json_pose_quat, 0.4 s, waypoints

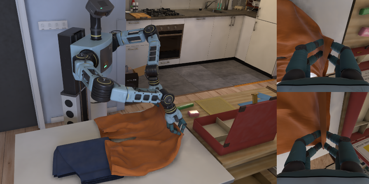R 615 -266 905, 37 15 -92, 75 53 39, 0, tips 20 -9 130, 19 6 129, -19 6 129, -19 -8 130. L 460 -33 904, 23 -1 -97, 81 56 18, 0, tips 19 8 128, 19 -4 128, -19 -5 129, -19 6 129. Base. Camera 647 -1332 1677, -21 86 -47, 97 26 4
{"right": {"position": [0.615, -0.266, 0.905], "rotation": [0.133, 0.461, 0.864, 0.156], "gripper": 0.000, "thumb": [0.020, -0.009, 0.130], "index": [0.019, 0.006, 0.129], "middle": [-0.019, 0.006, 0.129], "ring": [-0.019, -0.008, 0.130]}, "left": {"position": [0.460, -0.033, 0.904], "rotation": [0.104, 0.467, 0.877, 0.050], "gripper": 0.000, "thumb": [0.019, 0.008, 0.128], "index": [0.019, -0.004, 0.128], "middle": [-0.019, -0.005, 0.129], "ring": [-0.019, 0.006, 0.129]}, "base": [0.000, 0.000, 0.000]}

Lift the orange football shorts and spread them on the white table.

{"right": {"position": [0.653, -0.239, 0.835], "rotation": [0.179, 0.443, 0.862, 0.169], "thumb": [0.019, 0.017, 0.113], "index": [0.019, -0.030, 0.101], "middle": [-0.019, -0.029, 0.101], "ring": [-0.019, 0.030, 0.100]}, "left": {"position": [0.494, -0.006, 0.831], "rotation": [0.087, 0.455, 0.884, 0.059], "thumb": [0.018, -0.014, 0.115], "index": [0.019, 0.027, 0.103], "middle": [-0.019, 0.028, 0.102], "ring": [-0.019, -0.027, 0.103]}}
